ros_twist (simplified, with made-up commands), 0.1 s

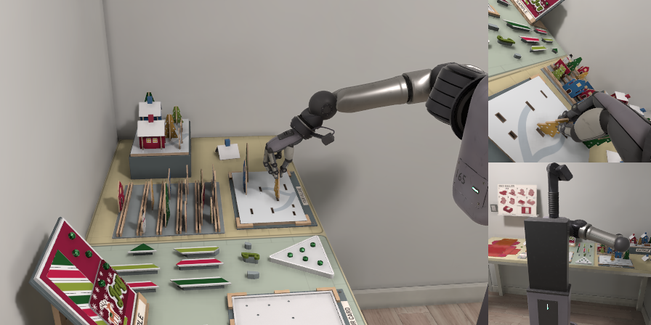R 349 -426 80, 6 1 -100, 100 -1 6, 0, tips 12 32 104, 20 42 105, 5 43 105, -9 36 47. Base. Camera 550 622 614, -10 -90 -43, -99 11 1

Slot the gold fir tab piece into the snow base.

twist: {linear: {x: -0.002, y: 0.002, z: -0.009}, angular: {x: 0.01, y: 0.00, z: -0.31}}
gripper: {position: 0.000}
thumb: {thumb_x: 0.000, thumb_y: 0.000, thumb_z: 0.000}
index: {index_x: 0.000, index_y: 0.000, index_z: 0.000}
middle: {middle_x: 0.000, middle_y: 0.000, middle_z: 0.000}
ring: {ring_x: 0.000, ring_y: 0.000, ring_z: 0.000}
cmd_vel: {linear: {x: 0.000, y: 0.000}, angular: {z: 0.00}}
